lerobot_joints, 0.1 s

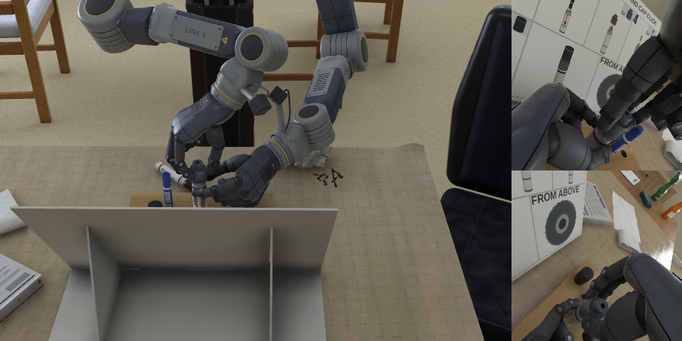R joints -13 70 -70 49 33 -116 127, 546 -8 998, 1 -1 -100, 25 -97 2, 19, tips 14 28 124, 24 61 125, 7 64 125, -10 43 56, -22 42 51. L joints 39 20 -57 74 88 -38 2, 544 -6 961, -1 -95 -31, -100 1 1, 9, tips 15 -29 124, 16 -62 126, 7 -45 63, -10 -43 56, -22 -42 51. Torso joints 681. Base. Camera 1465 98 1691, -80 -1 -60, 0 100 -1
{"right_j1.pos": -13.2, "right_j2.pos": 70.0, "right_j3.pos": -70.4, "right_j4.pos": 48.8, "right_j5.pos": 32.7, "right_j6.pos": -115.7, "right_j7.pos": 127.2, "right_grip.pos": 20, "right_thumb_x.pos": 14.3, "right_thumb_y.pos": 28.3, "right_thumb_z.pos": 124.2, "right_index_x.pos": 23.6, "right_index_y.pos": 61.2, "right_index_z.pos": 124.9, "right_middle_x.pos": 6.6, "right_middle_y.pos": 63.9, "right_middle_z.pos": 125.4, "right_ring_x.pos": -10.4, "right_ring_y.pos": 42.6, "right_ring_z.pos": 55.8, "right_little_x.pos": -21.9, "right_little_y.pos": 41.8, "right_little_z.pos": 51.0, "left_j1.pos": 38.6, "left_j2.pos": 20.1, "left_j3.pos": -56.8, "left_j4.pos": 74.5, "left_j5.pos": 88.1, "left_j6.pos": -37.9, "left_j7.pos": 1.6, "left_grip.pos": 10, "left_thumb_x.pos": 15.4, "left_thumb_y.pos": -29.5, "left_thumb_z.pos": 124.1, "left_index_x.pos": 16.2, "left_index_y.pos": -62.3, "left_index_z.pos": 125.6, "left_middle_x.pos": 6.6, "left_middle_y.pos": -44.9, "left_middle_z.pos": 63.1, "left_ring_x.pos": -10.0, "left_ring_y.pos": -43.0, "left_ring_z.pos": 55.9, "left_little_x.pos": -21.8, "left_little_y.pos": -41.6, "left_little_z.pos": 51.0, "t1.pos": 681.1, "forward.pos": 0.0, "left.pos": 0.0, "turn_left.pos": 0.0}

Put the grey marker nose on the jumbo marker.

{"right_j1.pos": -13.2, "right_j2.pos": 69.8, "right_j3.pos": -70.3, "right_j4.pos": 48.8, "right_j5.pos": 32.6, "right_j6.pos": -115.5, "right_j7.pos": 127.0, "right_grip.pos": 4, "right_thumb_x.pos": 16.3, "right_thumb_y.pos": 42.3, "right_thumb_z.pos": 120.2, "right_index_x.pos": 22.3, "right_index_y.pos": 55.6, "right_index_z.pos": 122.9, "right_middle_x.pos": 5.6, "right_middle_y.pos": 55.9, "right_middle_z.pos": 122.4, "right_ring_x.pos": -10.6, "right_ring_y.pos": 43.0, "right_ring_z.pos": 55.6, "right_little_x.pos": -21.2, "right_little_y.pos": 41.0, "right_little_z.pos": 51.3, "left_j1.pos": 38.7, "left_j2.pos": 20.1, "left_j3.pos": -56.8, "left_j4.pos": 74.5, "left_j5.pos": 88.1, "left_j6.pos": -38.0, "left_j7.pos": 1.5, "left_grip.pos": 0, "left_thumb_x.pos": 16.4, "left_thumb_y.pos": -40.5, "left_thumb_z.pos": 121.1, "left_index_x.pos": 17.2, "left_index_y.pos": -49.3, "left_index_z.pos": 121.6, "left_middle_x.pos": 6.5, "left_middle_y.pos": -44.9, "left_middle_z.pos": 63.2, "left_ring_x.pos": -10.1, "left_ring_y.pos": -43.3, "left_ring_z.pos": 55.7, "left_little_x.pos": -21.4, "left_little_y.pos": -41.4, "left_little_z.pos": 51.4, "t1.pos": 681.1, "forward.pos": 0.1, "left.pos": 0.0, "turn_left.pos": 0.0}
